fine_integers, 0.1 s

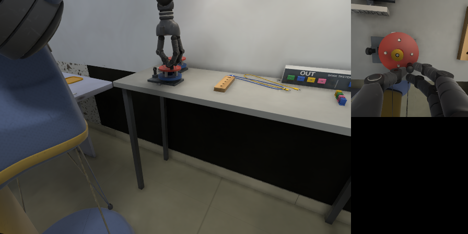R 632 -9 961, 4 -4 -100, 25 -97 5, 3, tips 0 -17 176, 15 17 178, -15 2 175. Base. Camera 30 -637 1152, 62 62 -48, 70 -71 -2
63202,-869,96135,30688,3951,545,327,0,-1662,17636,1517,1668,17814,-1517,162,17461,0,0,0

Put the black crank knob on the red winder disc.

63226,-882,96130,30692,3949,544,0,0,-1412,17586,1517,1268,17714,-1517,217,17453,9,1,2
